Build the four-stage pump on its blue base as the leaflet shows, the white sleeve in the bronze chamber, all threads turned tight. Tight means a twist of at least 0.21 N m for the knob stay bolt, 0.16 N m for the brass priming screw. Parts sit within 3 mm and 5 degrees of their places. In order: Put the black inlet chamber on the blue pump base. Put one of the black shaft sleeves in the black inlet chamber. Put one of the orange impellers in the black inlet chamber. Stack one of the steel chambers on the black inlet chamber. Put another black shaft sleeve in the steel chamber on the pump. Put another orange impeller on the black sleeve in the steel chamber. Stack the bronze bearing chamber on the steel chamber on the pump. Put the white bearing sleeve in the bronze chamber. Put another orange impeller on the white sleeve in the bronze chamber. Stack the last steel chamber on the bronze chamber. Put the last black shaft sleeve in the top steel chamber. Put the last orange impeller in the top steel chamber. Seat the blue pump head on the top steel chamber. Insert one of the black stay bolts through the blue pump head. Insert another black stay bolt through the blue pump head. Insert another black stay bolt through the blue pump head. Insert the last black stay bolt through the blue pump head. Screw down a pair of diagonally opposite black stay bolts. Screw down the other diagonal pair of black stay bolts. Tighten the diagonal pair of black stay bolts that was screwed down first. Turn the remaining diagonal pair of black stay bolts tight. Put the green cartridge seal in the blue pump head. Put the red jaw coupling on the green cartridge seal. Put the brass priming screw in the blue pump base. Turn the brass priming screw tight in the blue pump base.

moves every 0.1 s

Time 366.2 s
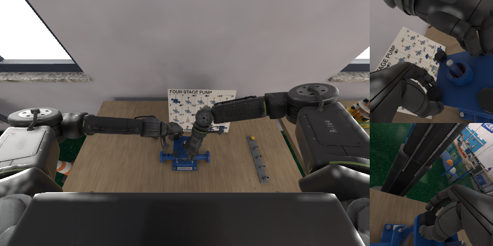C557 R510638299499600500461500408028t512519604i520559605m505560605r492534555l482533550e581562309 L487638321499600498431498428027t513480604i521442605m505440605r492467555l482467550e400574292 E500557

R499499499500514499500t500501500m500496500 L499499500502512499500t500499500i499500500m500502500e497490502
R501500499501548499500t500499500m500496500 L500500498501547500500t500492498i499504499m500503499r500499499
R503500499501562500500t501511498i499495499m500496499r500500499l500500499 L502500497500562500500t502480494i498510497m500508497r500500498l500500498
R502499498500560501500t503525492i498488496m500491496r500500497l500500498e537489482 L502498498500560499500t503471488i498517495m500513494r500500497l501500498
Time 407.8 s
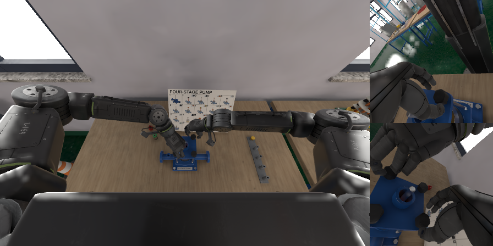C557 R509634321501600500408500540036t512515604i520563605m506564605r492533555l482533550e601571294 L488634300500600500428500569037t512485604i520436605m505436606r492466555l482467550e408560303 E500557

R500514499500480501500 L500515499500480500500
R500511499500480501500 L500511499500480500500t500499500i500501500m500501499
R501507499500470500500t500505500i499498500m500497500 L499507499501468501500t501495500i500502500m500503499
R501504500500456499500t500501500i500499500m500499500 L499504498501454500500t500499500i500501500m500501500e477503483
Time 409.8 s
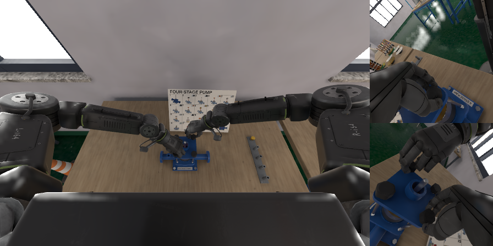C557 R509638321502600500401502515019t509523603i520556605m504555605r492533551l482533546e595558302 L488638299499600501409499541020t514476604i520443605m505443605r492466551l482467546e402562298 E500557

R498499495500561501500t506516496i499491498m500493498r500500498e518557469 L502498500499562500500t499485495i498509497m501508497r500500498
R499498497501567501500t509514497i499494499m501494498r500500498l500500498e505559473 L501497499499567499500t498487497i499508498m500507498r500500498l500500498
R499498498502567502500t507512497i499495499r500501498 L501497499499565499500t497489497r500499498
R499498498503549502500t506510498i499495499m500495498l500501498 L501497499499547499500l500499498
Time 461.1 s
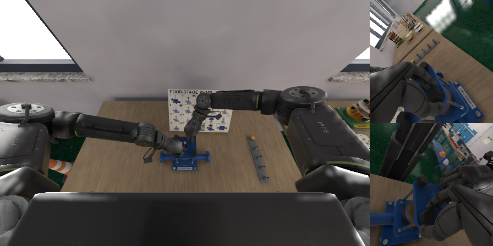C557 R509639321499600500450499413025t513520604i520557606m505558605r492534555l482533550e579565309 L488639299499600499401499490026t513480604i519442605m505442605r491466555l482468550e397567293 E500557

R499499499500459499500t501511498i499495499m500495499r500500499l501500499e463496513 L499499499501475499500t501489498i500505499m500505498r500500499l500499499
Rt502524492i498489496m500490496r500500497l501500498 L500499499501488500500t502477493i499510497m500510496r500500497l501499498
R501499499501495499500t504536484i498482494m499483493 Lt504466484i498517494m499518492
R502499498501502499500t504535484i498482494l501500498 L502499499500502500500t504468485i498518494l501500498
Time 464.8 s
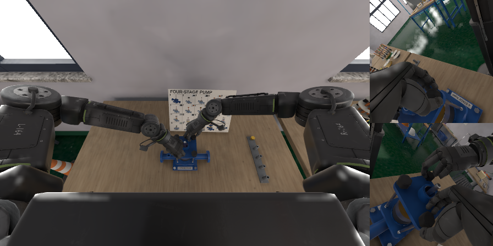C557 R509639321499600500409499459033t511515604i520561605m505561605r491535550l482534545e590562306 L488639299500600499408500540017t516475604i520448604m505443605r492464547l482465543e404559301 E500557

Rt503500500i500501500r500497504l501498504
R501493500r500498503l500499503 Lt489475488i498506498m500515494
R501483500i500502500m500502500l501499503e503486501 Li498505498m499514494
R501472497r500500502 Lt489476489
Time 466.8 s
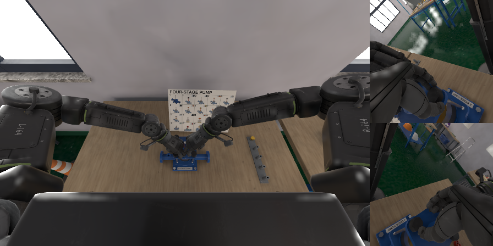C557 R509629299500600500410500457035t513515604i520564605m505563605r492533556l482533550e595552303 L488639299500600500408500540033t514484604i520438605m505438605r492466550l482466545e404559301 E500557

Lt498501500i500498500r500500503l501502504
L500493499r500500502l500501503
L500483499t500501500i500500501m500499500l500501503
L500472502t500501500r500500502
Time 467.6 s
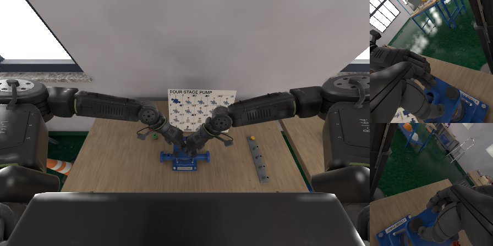C557 R509628299499600500410499456036t513515604i520564605m505564605r492533555l482533550e595552303 L488626307500600500409500540036t512485604i520437606m506437605r492466555l482467550e402553300 E500557

Rm500501500 L501489551m500498500r500500501
Rm500499500 L501500543m499500500
L500512527m500501500
L500515512
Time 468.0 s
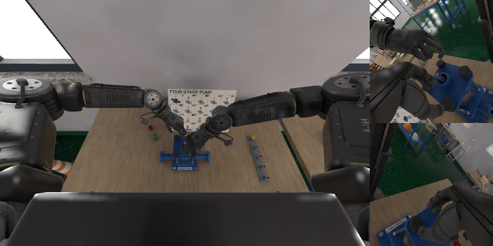C557 R509628299500600500410500457036t513515604i520564605m505564605r492533556l482533550e595551303 L488626319500600499409501541036t512485604i520437606m505436605r492466555l482467550e406554302 E500557

L500511503
L500505500
hold
hold
hold
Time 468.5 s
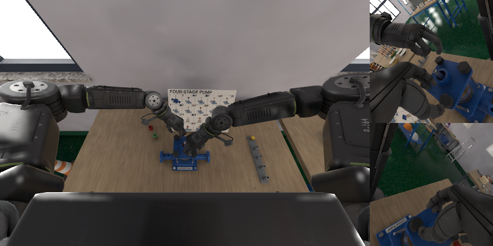C557 R509628299500600500410500457035t513515604i520564605m505564605r492533556l482533550e595551303 L488628320500600500409500541036t512485604i520437606m505436605r492466555l482467550e406556302 E500557

hold
hold
hold
R500500499
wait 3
R500509498 L500504499500495500500
R501517498 L499509499500490500500e498498499
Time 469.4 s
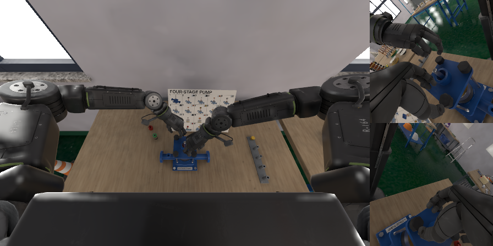C557 R509630299500600500410500457035t513515604i520564605m505564605r492533556l482533550e595552303 L488629320500600500408500538036t512485604i520437606m505436605r492466555l482467550e406556302 E500557

R501522498 L499515500500484500500e497500498
R501521499 L499517500501480500500
R501519499 L499518500501478501500
R500516499 L499517499501478500500
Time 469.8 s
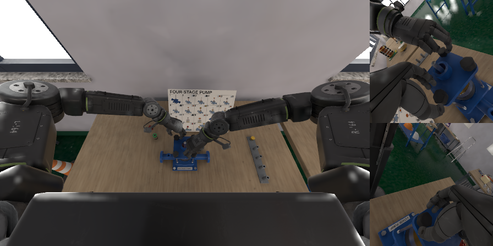C557 R510637299500600500410500457035t513515604i520564605m505564605r492533556l482533550e593556303 L488635321499600500401499517036t512485604i520437606m506436605r492466555l482467550e405556302 E500557

R500511498 L500514499500480500500
L500510498500484499500
L501506498500490500500
hold
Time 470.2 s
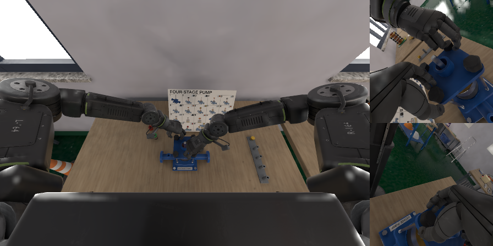C557 R510639299500600500410500457035t513515604i520564605m505564605r492533556l482533550e593558303 L488639321500600500400500500036t512485604i520437606m505436605r492466555l482467550e405555302 E500557

R500499499
Rt500502500i500498500m500497500 Lt500498500i500504499m500502500
Rt500508500i500492500m500492500 Lt500492500i500510499m500508500
Rt500511500i500489500m500489500 Lt500488500i500506499m500511500
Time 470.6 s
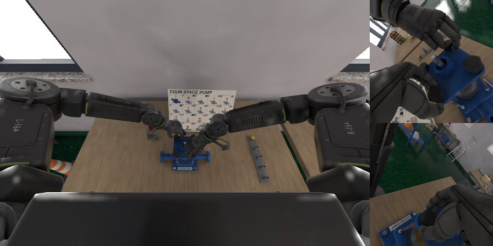C557 R510639299500600500410500457027t513519604i520560605m505559605r492533556l482533550e593558303 L488639321500600500400500499028t512481604i520442605m506440605r492466555l482467550e406555302 E500557

Rt500504500i499499500m500498500 Li500504500m500510500
Rt501514496i499496498m500495497r500501498l500501498 Lt500502500i500499500m500505500
Rt503527489i498490496m500489494r500500497l501500498 Lt501488497i499507499m499505498r500500499l500500499
Rt504534484i498484495m499484493 Lt503476491i498512496m499510495r500500497l500500498
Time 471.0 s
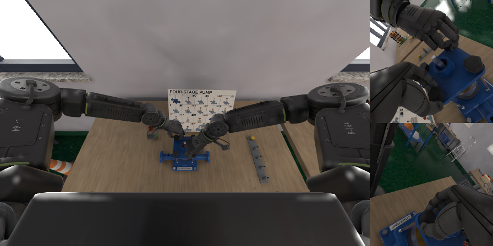C557 R510639299500600500410500457020t513523604i520556604m505557604r492534554l482533549e593558303 L488639321499600500400499499022t512479604i520444605m505445605r492466555l482467550e406555302 E500557

Ri498486496r500500498l501500498 Lt503473490i498513496m499511494
Rt504533484i498483495m499482493r500500498 L499499498t503472490i498513496m500512495l501500498
Rm500483493r500500498l500500498 Lt503473490r500500498l501500498
R499499499500501500500r500500498l500500498 L499499498500502500500i498514496r500500498
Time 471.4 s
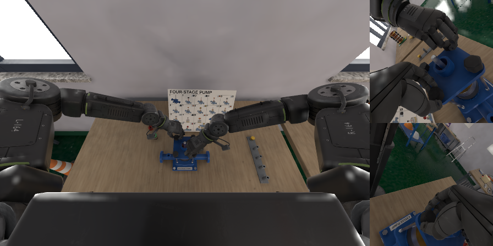C557 R510639299500600500410500457019t513523604i520555605m503556605r492533551l482533547e593558303 L488639321499600500400499499020t512477604i520444605m505445605r492466552l483467547e405555302 E500557

R499499499501502500500t503533484r500500498 Lt503474490r500500498l500500498
R499499499501504500500 L500500498500504500500
R499499499500508500500t503531486i498486495m501485493r500500498l500501498e500494501 L500500498500507500500r500500498l500500498
R498499499500512500500t503530486 L500499498500512500500t504472488i498516495m499513494r500500498
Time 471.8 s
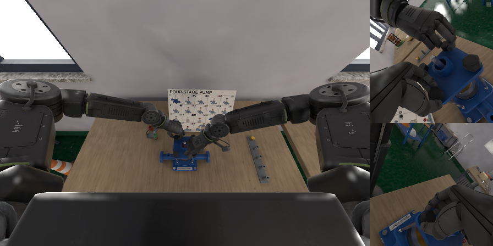C557 R510639299500600500408500462019t513524604i520555605m504556605r492533549l482534545e593558303 L488639321500600500400500505020t513477604i520444605m505445605r492466550l482467545e405556302 E500557

R499499499500515500500t502529487i498487495m501486494r500501498 L500499498500515500500t504469486i498517494m499514493r500500498l500499498
R499499498500517500500l500501499 L500499498500517500500t503468486m500515493r499499498
R499499498500517500500t502529488i497488496 L500499498500517500500t502469486e504509501
R499499498500517500500 L500499498500518500500m501514494l500499499
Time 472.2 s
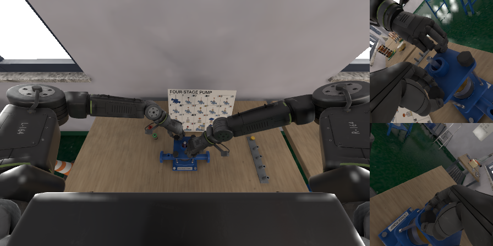C557 R510639299500600500402500479020t511523604i520555605m505556605r492534548l482535543e594556302 L488639321500600500403500523020t516477604i520444605m505446605r491466548l482466544e406559302 E500557

R499499498500517500500t504529488r500501499 L499499497500518500500t499470487r500499499
R499500499501517500500 L499499497500518500500t498471487m500513494
R499500499501518500500 L499499497500517500500t496472488i498516495m500512495r500499499l500499499
R499499499500517500500 L499500498500517500500
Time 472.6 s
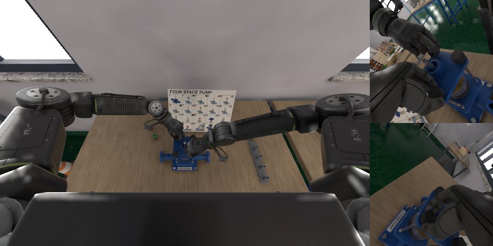C557 R510639299500600500400500499020t510523604i519555605m505557605r492535547l482535543e599562298 L488639321500600500409500541019t518477604i520444605m505446605r492465547l482465543e408562303 E500557

R499499499500512500500 L499500498500512500500t494473489i498515495r500499500
hold
Rt508529488r499501500 Lt492474489m500511495
hold
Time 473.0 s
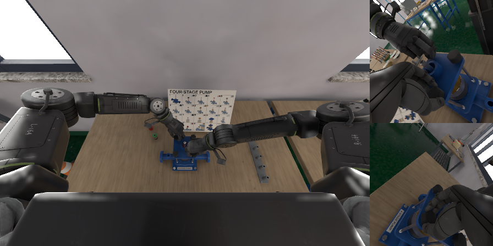C557 R510639299500600500400500506020t510523604i519555605m505557605r492536547l482535543e601565296 L488639321500600500412500548019t518477604i519444605m504446605r492464547l482465543e410563303 E500557

hold
Lt491474489m501512495
hold
L499500500t490473488
Le504497503
Rt509529488i498487496
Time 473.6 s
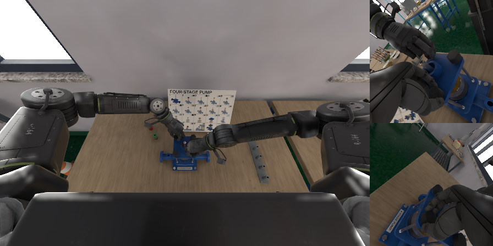C557 R510639299500600500400500506020t510523604i519555605m505557605r491536547l482535543e601565296 L488639321500600500412500548019t517476604i520444605m504445605r492464547l482465543e410563304 E500557

Lt489473488
L499500500
Lt488474488i499515495m501513494
hold
R500500500500504500500
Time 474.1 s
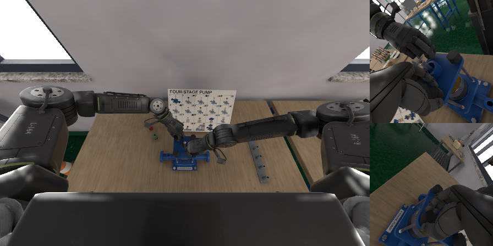C557 R510639299500600500400500506020t511523604i519555605m505557605r491536547l482535543e601565296 L487639321500600500412500548019t515476604i521444605m504445605r492464547l482465543e410562304 E500557

R500500500500509500500t509528488i498488495m500486494
R500499500500513500500 Lt489475489i497513496
R500499499500515500500
R500499499500516500500t509529488i498487496m499485494
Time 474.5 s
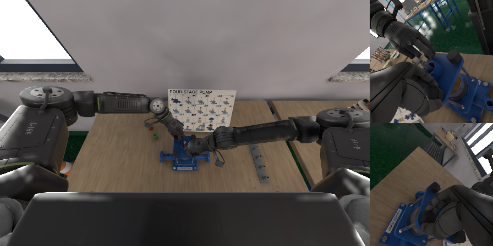C557 R510639299500600500402500520020t511523604i519555604m505557605r491536547l482535543e602569293 L488639321500600500412500548019t508475603i521444605m504444605r492464547l482465543e410562304 E500557

R500500499501517500500t509530486i498486495
R500499499501517500500t509531486m499484493 Lt504481494i497515495
R500499499501517499500 Lt515490498i497512496m500510496
R499499500500514499500t509529487 Lt514500502m500508496
